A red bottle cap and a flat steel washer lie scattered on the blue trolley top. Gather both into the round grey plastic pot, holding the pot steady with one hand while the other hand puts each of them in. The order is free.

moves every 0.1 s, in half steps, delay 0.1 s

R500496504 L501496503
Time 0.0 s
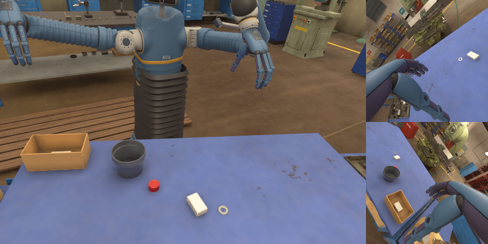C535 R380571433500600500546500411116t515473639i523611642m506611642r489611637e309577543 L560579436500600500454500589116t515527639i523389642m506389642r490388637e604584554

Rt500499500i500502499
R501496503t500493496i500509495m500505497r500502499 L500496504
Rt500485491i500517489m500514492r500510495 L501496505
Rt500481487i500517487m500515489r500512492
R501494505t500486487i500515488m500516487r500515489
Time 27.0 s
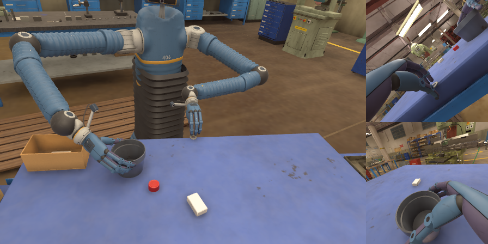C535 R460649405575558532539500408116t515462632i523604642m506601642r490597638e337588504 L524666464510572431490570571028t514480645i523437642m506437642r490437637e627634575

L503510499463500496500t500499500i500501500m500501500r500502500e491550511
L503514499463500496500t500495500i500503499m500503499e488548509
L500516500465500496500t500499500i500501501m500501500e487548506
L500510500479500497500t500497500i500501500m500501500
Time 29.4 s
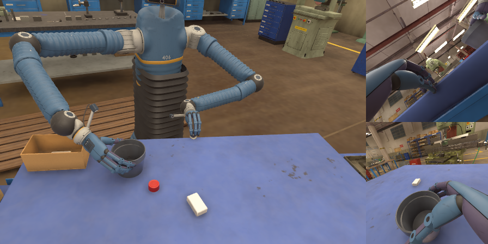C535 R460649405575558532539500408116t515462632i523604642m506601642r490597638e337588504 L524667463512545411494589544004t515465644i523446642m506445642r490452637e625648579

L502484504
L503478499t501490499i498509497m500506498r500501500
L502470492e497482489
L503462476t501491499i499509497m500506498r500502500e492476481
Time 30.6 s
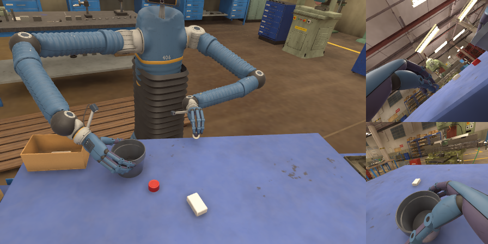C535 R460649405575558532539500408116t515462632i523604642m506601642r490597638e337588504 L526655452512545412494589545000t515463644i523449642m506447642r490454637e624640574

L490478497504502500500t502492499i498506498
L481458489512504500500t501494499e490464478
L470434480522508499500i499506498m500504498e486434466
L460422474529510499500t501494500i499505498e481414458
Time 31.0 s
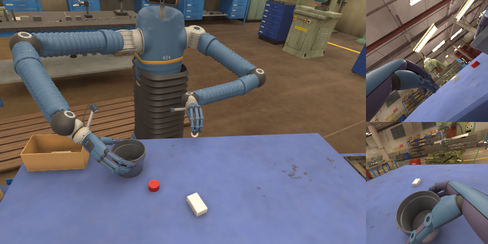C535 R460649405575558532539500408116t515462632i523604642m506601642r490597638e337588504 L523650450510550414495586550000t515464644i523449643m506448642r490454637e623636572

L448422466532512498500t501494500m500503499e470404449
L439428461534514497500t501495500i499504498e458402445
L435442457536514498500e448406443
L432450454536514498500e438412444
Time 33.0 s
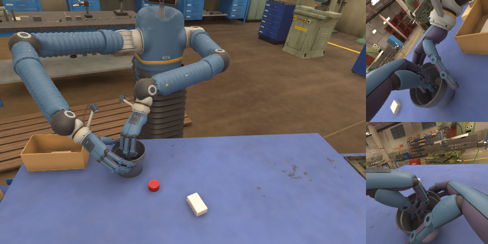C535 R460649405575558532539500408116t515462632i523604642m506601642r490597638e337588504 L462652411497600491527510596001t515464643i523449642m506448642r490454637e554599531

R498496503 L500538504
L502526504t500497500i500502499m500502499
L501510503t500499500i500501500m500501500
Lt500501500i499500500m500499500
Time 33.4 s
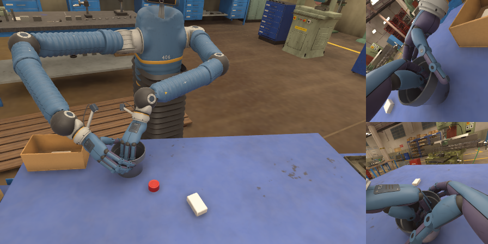C535 R460649405575558532539500408116t515462632i523604642m506601642r490597638e337588504 L461660411497600490527510596001t515465643i523449643m506448642r490454637e554604531

L501496503i500499500r500499500
Lt500501500r500498500
Lt500502500i500499499m500499499r500498500
Lt500504501i500497500m500497500r500496500
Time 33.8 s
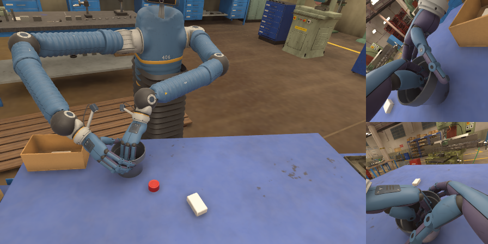C535 R460649405575558532539500408116t515462632i523604642m506601642r490597638e337588504 L461660411497599490527510596003t515466644i523447643m506447642r490452637e554605531

Lt500510501i500494500m500494500r500491500
Lr500490500
Lt500505500i500498500
Lm500501500
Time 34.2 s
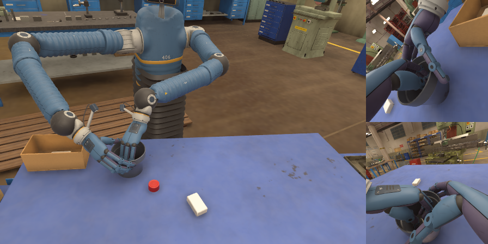C535 R460649405575558532539500408116t515462632i523604642m506601642r490597638e337588504 L461660411497599490527510596018t515475645i523442643m506441642r490443637e554605531

Lm500501500
hold
hold
L502476504
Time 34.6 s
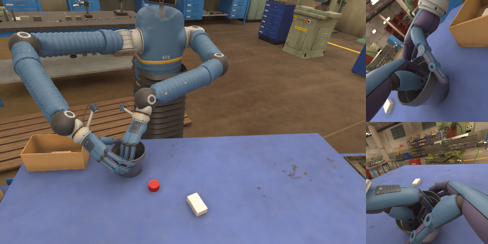C535 R460649405575558532539500408116t515462632i523604642m506601642r490597638e337588504 L461660411497599490527510596018t515475644i523442643m506442642r490441637e554605531

L502456504
L501432503e484470500
L501418503t500502500i500499500m500498500r500498500e479464497
L504404500t500505500i500495500m500495500r500495500e476458497
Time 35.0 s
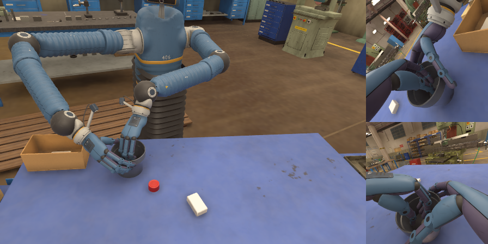C535 R460649405575558532539500408116t515462632i523604642m506601642r490597638e337588504 L462650411497599490527510596018t515475644i523442643m506442642r490441637e554600531

L510402495500498500500t500508500i500492500m500492500r500492500e473464498
Ri498489501r501498500 L533418473500490504500t500510500i500490500m500490500r500490500e473478498
L558450451498482511500t500511500i500489500m500489500r500490500e478496498
L573474436496476514500t500510499i500490500m500490500r500491500e477508496
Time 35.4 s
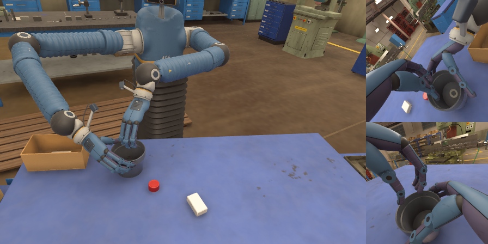C535 R460649405575558532539500408116t515462632i523604642m506601642r490597638e337588504 L466633406495599490523511597038t515485644i523432643m506432642r490431637e552592531

L578486432493472515500m500494500e474514494
L577502434495470516500e466526491
L572506438495470516500e462524494
L552534456495474513500
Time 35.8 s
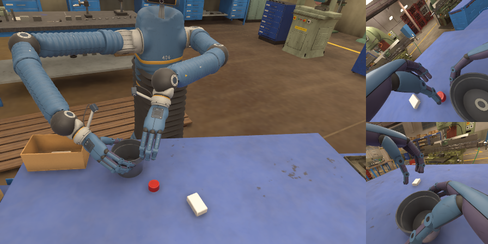C535 R460649405575558532539500408116t515462632i523604642m506601642r490597638e337588504 L481631391486598486501514599053t515492644i523424643m506424642r490424637e551593531

L532560477496476511500
L516570493497482510500
L506558501496488507500
L501544505
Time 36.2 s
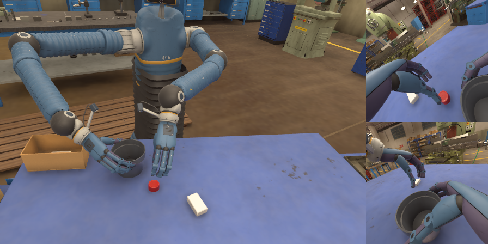C535 R460649405575558532539500408116t515462632i523604642m506601642r490597638e337588504 L487644386481596481485516598053t515492644i523424643m506424642r490424637e551600530

L500530504
L500514504
hold
hold
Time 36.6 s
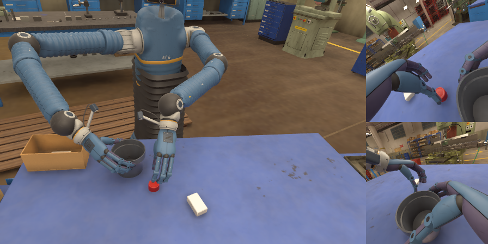C535 R460649405575558532539500408116t515462632i523604642m506601642r490597638e337588504 L487650386481596480484517597053t515492644i523424643m506424642r490424637e552604530

hold
L501512503504500500500e464510495
L501530503507500500500e454520491
L499544502509502501500e450530494
L502546501511502502500
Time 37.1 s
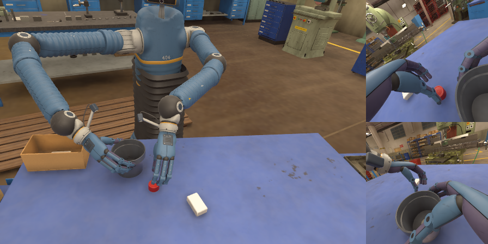C535 R460649405575558532539500408116t515462632i523604642m506601642r490597638e337588504 L487653386481597483484514598053t515492644i523424643m506424642r490424637e550605530

L501540503510502503500
L501526505506502501500
L503512507
hold
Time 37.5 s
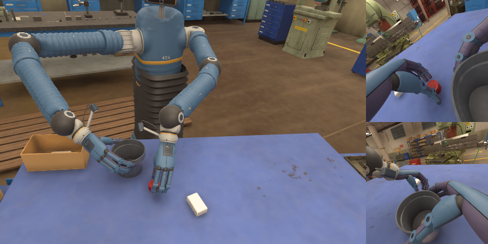C535 R460649405575558532539500408116t515462632i523604642m506601642r490597638e337588504 L487662386479597490485507599053t515492644i523424643m506424642r490424637e545610529

hold
Lt500498500i500503500m500502500r500502500
Lt500495501i500506500m500505500r500505500
Lm500505500r500505500
Lt500495501i500506500m500505500r500505500
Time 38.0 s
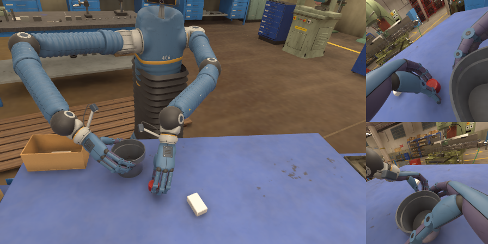C535 R460649405575558532539500408116t515462632i523604642m506601642r490597638e337588504 L487663386479597490485507599048t515490644i523427643m506426642r490426638e545610529

Lt500497500i500506500m500505500r500505500
Lt500502500i500501500m500505500r500505500
Lt500502499i500500499m500505500r500505500
Lm500502500r500505500
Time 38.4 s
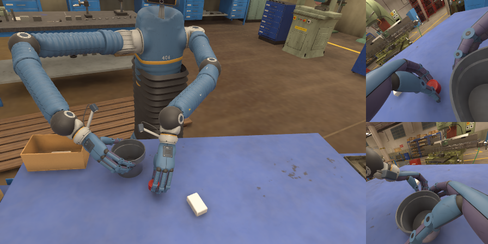C535 R460649405575558532539500408116t515462632i523604642m506601642r490597638e337588504 L487663386479597490485507599041t515488644i523431643m506433642r490433637e545610529

Lt500495500i500505499m500500499r500504500
hold
L502494504
Ri500489501r499499500 L502484504m500501500
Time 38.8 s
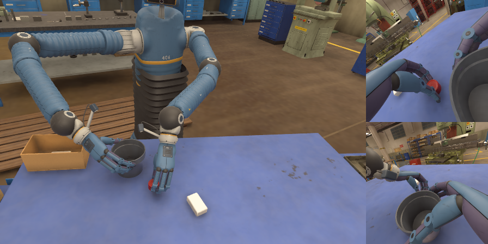C535 R460649405575558532539500408116t515462632i523604642m506601642r490597638e337588504 L487663386479597490485507599040t515488644i523432642m506433642r490438637e545610529

L500470504
L500458504
L501454505
L501456505
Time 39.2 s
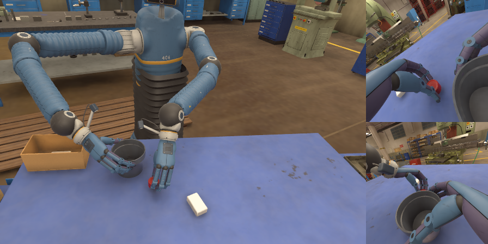C535 R460649405575558532539500408116t515462632i523604642m506601642r489597638e337588504 L487658386479597490485507599040t515487644i524432643m506433642r490438637e544608529

L501462505
L500476504
hold
hold
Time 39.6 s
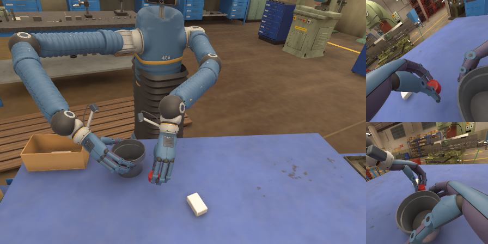C535 R460649405575558532539500408116t515462632i523604642m506601642r489597638e337588504 L487652386479597490485507599040t515487644i524432643m506433642r490438637e544605529

L501496505
hold
L501486505498502499500
L501468505498506496500
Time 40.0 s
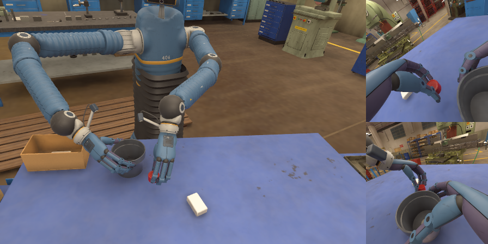C535 R460649405575558532539500408116t515462632i523604642m506601642r489597638e337588504 L487651386479597490485507599040t515487644i524432643m506433642r490438637e544605529

L499446506496510495500e475476499
L497426510495514492500
L486414520492520490500
L468420534489524487500
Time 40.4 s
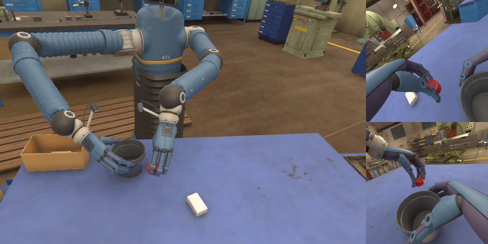C535 R460649405575558532539500408116t515462632i523604642m506601642r489597638e337588504 L486640386483598489494511599040t515487644i524432643m506433642r490438637e545599530

L451438550489526487500
L434466563489526487500t501497501i499505499e520482505
L427490571489526487500e520488505
L423502575491524488500e509496501
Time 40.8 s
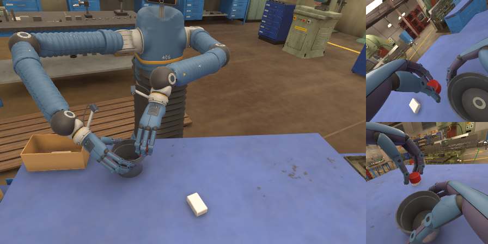C535 R460649405575558532539500408116t515462632i523604642m506601642r489597638e337588504 L475630396491598483514519597040t515488644i523432642m506434642r490438637e553593531

L433520565493520491500e503510499
L448544553498512496500
L468566534501504498500
L485574517
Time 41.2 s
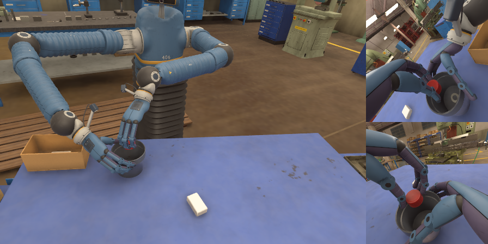C535 R460649405575558532539500408116t515462632i523604642m506601642r489597638e337588504 L462637408494598480527521594040t515488645i523433642m506434642r490438637e557593532

Rt499512506i499489501r501498500 L499572506e487546495
L502564504e485542493
L502554504e486536496
L500546504
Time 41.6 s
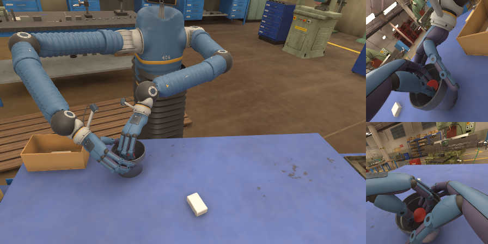C535 R460649405575558532539500408116t515462632i523604642m506601642r490597638e337588504 L461653409494598480527521594040t515488645i523433642m506434642r490438637e558600532

L501534503
L501526503
L501514503t500498500i500502500
Lt501500500i500501500
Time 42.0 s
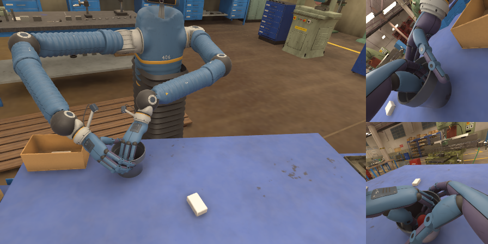C535 R460649405575558532539500408116t515462632i523604642m506601642r490597638e337588504 L461660409494598480527521594040t515488645i523433642m506434642r490438637e558605532

Lt500501500i500499500m500499500r500499500
Lt500501500
Lt500501500i500499500m500498500r500498500
Lt500502500i500499500m500498500r500498500
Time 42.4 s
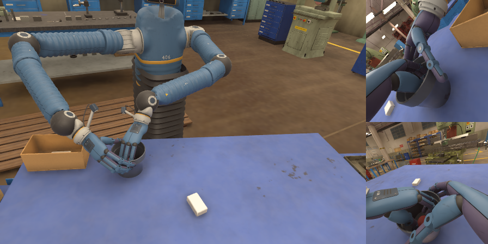C535 R460649405575558532539500408116t515462632i523604642m506601642r490597638e337588504 L461661409494598480527521594042t515489644i523431643m506433642r490437637e557606532

Lt500503500i500498500m500498500r500498500
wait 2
Lt500503499
hold
Lt500504499
hold
L502492504
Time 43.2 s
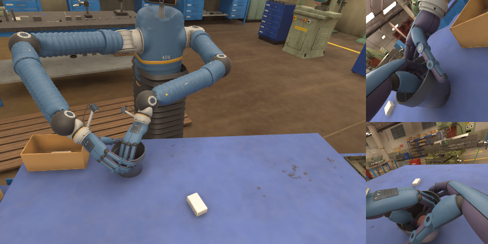C535 R460649405575558532539500408116t515462632i523604642m506601642r490597638e337588504 L461661409494598480527521594045t515490644i523429643m506431642r490435638e557606532

L502474504
L501452505t500504499
L500426504e485466498
Rt499507504i499492501m500492500r500499500 L501406503t500505499i500499500m500498500r500498500e484456500
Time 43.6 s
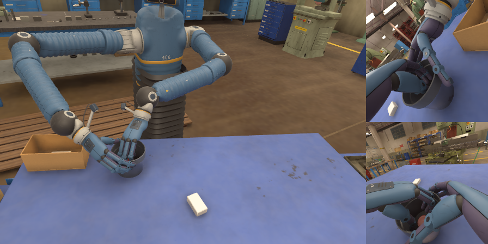C535 R460649405575558532539500408116t515462632i523604642m506601642r490597638e337588504 L461655409494598480527521594047t515492644i523429643m506431642r490435638e558604532

Rt500503502i500497500m500497500 L501392505t500507499i500493500m500492500r500492500e484454500
Rt500500499i500501500m500501500r500501500 L505390515t500507499i500490499m500489500r500486500e492454502
Rt500500499 L514406543t500508499i500489500m500488500r500486500e523452512
R502494504t500501500i500501500m500501500r500502500 L523424574t500509499i500489500m500489500r500485500
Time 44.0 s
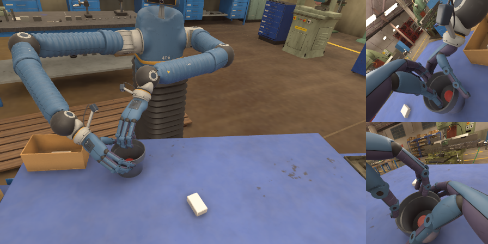C535 R460649405575558532539500408116t515459630i523605642m506602642r490598638e337588504 L462634411494598480527521594064t515500643i523421642m506421642r490424638e558593532

Rt500501500 L529444596t500507499m500492500r500489500
Rt500499499i500502500m500502500r500503500 L532458603t500503499
Rt500494494i500509498m500509499r500508500 L530468602e567478528
Rt500492492i500518493m500517495r500515498 L527472595t500499500e560478529
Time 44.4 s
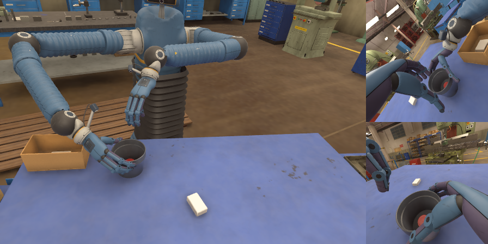C535 R460649405575558532539500408116t515457628i523608642m506605642r490601638e337588504 L468623430494598479526522594081t515507642i523412643m506412642r490411638e574584538

Rt500493492i500520488m500518491r500517495 L522476583t500499500e545484522
R496494502t500497497m500514490r500513494 L519482570e537490520
R488480497m500509493r500510493 L514482555
R476468493t500499499m500505496r500510493 L510490541
